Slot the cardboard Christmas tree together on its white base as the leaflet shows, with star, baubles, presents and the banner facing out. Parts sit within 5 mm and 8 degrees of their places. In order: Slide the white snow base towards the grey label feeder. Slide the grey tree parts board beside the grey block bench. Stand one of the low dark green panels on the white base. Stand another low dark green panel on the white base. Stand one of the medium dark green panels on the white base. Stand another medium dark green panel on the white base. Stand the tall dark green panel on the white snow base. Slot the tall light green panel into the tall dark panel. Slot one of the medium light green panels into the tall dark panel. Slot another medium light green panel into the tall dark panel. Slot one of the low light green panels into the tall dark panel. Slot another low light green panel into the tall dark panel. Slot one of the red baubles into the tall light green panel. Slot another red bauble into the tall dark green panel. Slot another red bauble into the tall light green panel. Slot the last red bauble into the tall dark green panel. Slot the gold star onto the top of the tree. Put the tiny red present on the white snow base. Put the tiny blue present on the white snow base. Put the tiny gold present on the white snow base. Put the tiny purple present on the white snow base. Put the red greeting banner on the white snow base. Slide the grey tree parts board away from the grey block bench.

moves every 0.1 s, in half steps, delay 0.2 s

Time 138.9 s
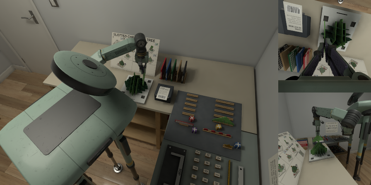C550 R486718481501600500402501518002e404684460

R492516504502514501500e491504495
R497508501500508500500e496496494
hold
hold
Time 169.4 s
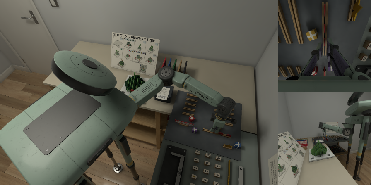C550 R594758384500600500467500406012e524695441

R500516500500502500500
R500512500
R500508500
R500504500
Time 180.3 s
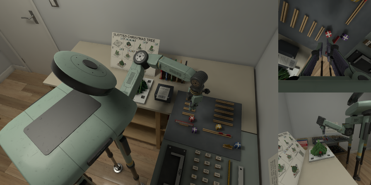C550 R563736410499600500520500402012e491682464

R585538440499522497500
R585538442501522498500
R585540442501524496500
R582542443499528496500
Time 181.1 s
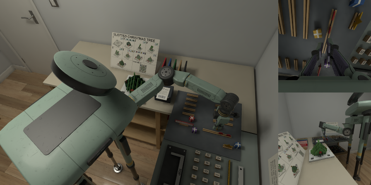C550 R598752384499600500484499401012e526694438

R511506497499514497500
R504500501501508498500
R501500503
hold
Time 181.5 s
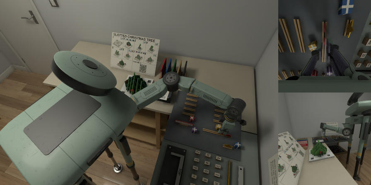C550 R605756380499600500467499405012e530697431

hold
hold
R500508500
R500516500
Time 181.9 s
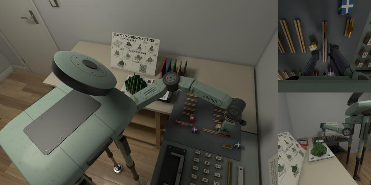C550 R605756380500600500466500406012e530697431

R500518500
R500516500
R500516500
R500518500
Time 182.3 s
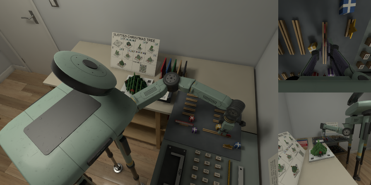C550 R605759380500600500466500406012e530698432

R500514500
R500508500
hold
R500500500500500500488
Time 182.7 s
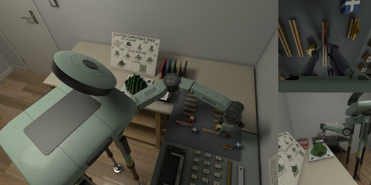C550 R605762380500600500466500406012e531700432

hold
hold
hold
hold
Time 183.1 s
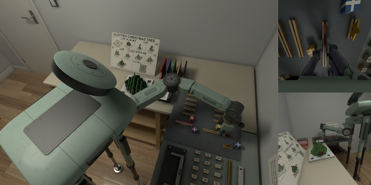C550 R605762380500600500466500406004e531700432

hold
R498484499
R497464503
R485440514
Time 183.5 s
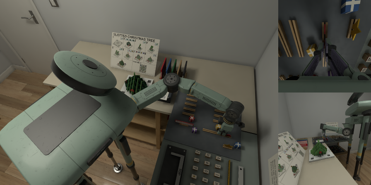C550 R605761380500600500466500406002e531699432

R471428530
R453428547
R438436559
R428446569e436474571
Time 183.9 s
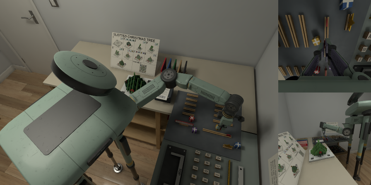C550 R600749385500600500466500406002e527694435

R427456573499498502500
R424462576
R422468577
R419472578
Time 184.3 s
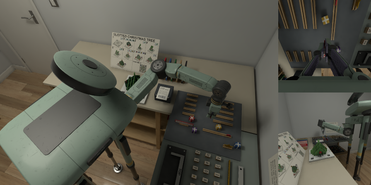C550 R586738399501600500467500406002e514688450

R418474580
R416478580
R416482580
R418486580
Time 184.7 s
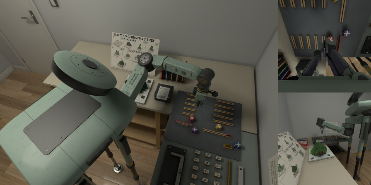C550 R569732416501600500467500406002e496684463

R418486582
R418488580
R418490580e403520527
R416492582
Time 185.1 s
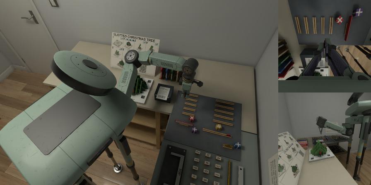C550 R551728432501600500467500406002e475684472

R418494580
R418496580e394490496
R418498580e394488490
R416500582
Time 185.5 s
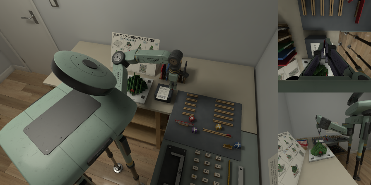C550 R534727449501600500467500406002e453689476

R420502581e406506483
R418504582e406494473
R419504578e416502474
R419508578e423498470
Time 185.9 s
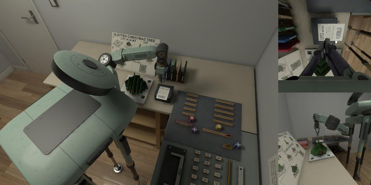C550 R516727467500600500467500406002e431688474

R419512578500498500500e427492465
R416516580
R419518578
R421528579e452524480
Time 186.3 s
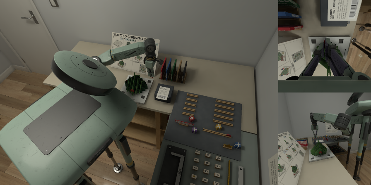C550 R499729483501600499468500405002e414688467

R425532574e460500474
R434540564e466498476
R444548553
R468546533
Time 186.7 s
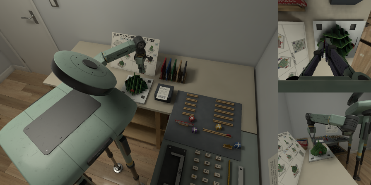C550 R483735499500600499468499405002e403691462

R486536516
R496520505
hold
hold
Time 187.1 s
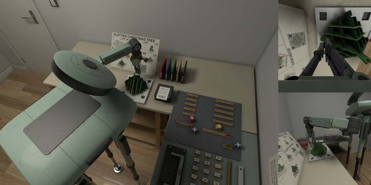C550 R476743505500600500468500405002e399695460

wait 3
R500504500
R500508500
R500510500
R500510500
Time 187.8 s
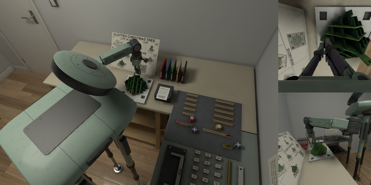C550 R476744505500600500468500405002e399695460

R500510500
R500510500
R500510500
R500510500
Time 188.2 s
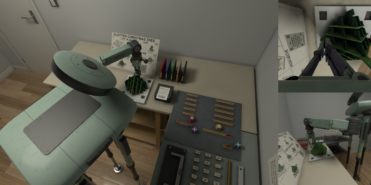C550 R476746505500600500468500405002e399696460

R500508500
R500508500
R500510500
R500510500500500500510
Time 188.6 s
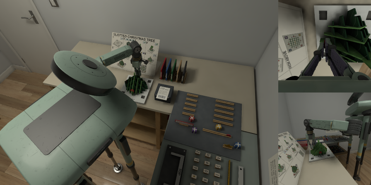C550 R476748505500600500468500405002e398697460

R500506500500500500503
hold
hold
hold
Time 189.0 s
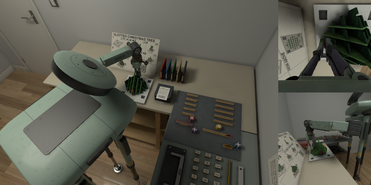C550 R476750505500600500468500405008e398698461

hold
R500482500
R503464499500500500504
R506444494
R515434486
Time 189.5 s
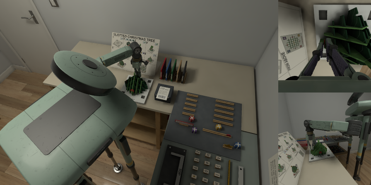C550 R476749505500600500468500405008e398697460

R536436468
R554448451
R570462437
R577474429
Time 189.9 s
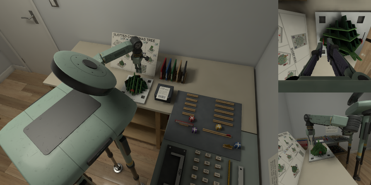C550 R480736502501600500468500405012e401691460

R580486424
R583492422
R584498425
R582502426
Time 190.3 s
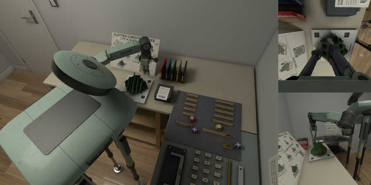C550 R496730487500600500468500405012e410684464

R582504424
R583506422e578508530
R582508424e585514530
R582512426e586502520
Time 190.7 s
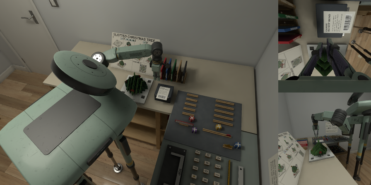C550 R513730471500600500468500405012e424680468

R580512425e593508518
R582514424e601522519
R582516426
R582516424
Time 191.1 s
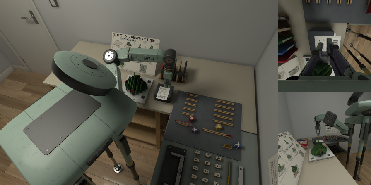C550 R531732455500600500468500405012e443681473

R580516424
R580518425501502498500e600504485
R579518427e606532487
R582520424e608534479
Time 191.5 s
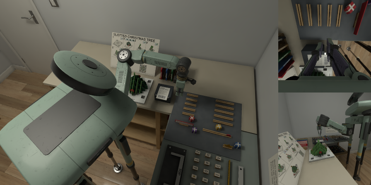C550 R549736438500600500468500405012e465682473

R582522424498500499500
R582520426
R579520427
R579522427
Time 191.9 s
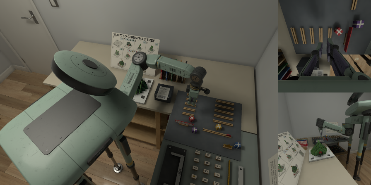C550 R568740420499600500467499406012e493687465

R582524424
R582524426
R582524426
R584526427
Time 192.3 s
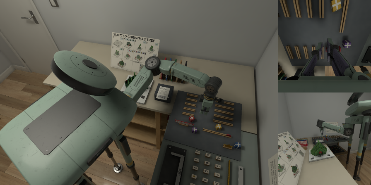C550 R583745406499600499467499406012e508689456

R581526428
R578526431
R575524432
R566524442501502498500
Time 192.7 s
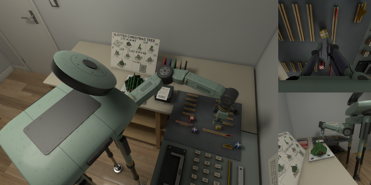C550 R600750391499600499467499406012e524693440

R549518460e530510436
R534514475
R518506489
hold
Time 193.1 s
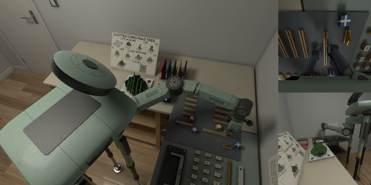C550 R613755378499600500466499406012e535698422

hold
hold
hold
R499508502
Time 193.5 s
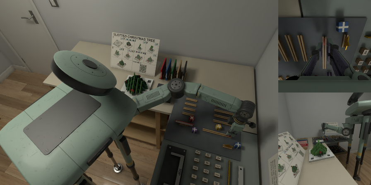C550 R615756376499600500466500406012e536698419

R499514502
R500518500
R501516498
R498516499
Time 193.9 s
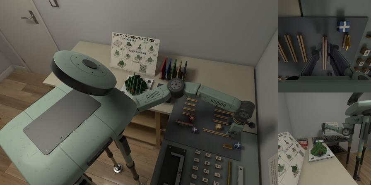C550 R615758377500600500466500406012e536699420

R498516499
R500514500
R500510500
hold
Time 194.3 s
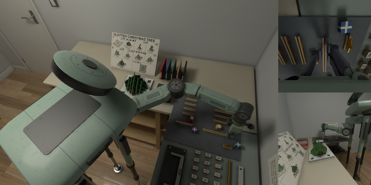C550 R615761377500600500466500406012e536700420

hold
hold
R502500501500500500488
hold
R500500500
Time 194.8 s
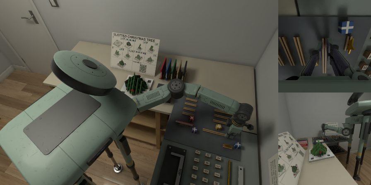C550 R615762377500600500466500406012e536701420

hold
hold
hold
hold
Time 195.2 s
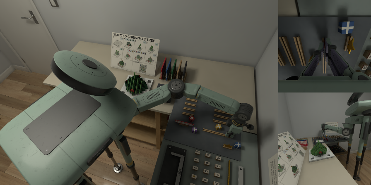C550 R615762377500600500466500406002e536701420

hold
R500488500500502500500
R497474501500506500500
R489464509500516500500
R477458520500526500500
R458454537500532500500
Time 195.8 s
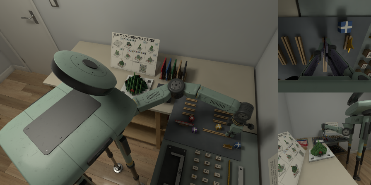C550 R615760377500600500464500407002e536700420

R439454549500534500500
R427456560500534500500
R422462564499530502500
R421466566499526504500
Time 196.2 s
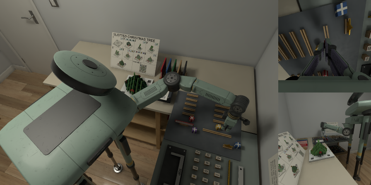C550 R607750383501600500445501416002e530694431

R419470566499524504500
R418472568501524503500
R418476570501522503500
R418478568499522502500
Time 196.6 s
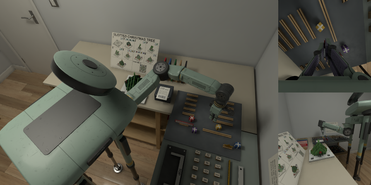C550 R588742399501600500428500431002e511687452

R416480567499520502500
R416480567499520502500
R418482570501520503500
R418484570501520503500
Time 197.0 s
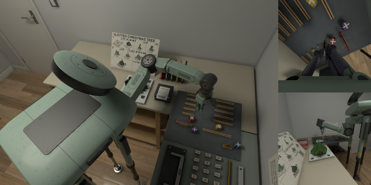C550 R573738412501600500419501442002e498686462

R418486570499520504500
R416486569499520504500
R416488569499518502500
R416490569499518502500
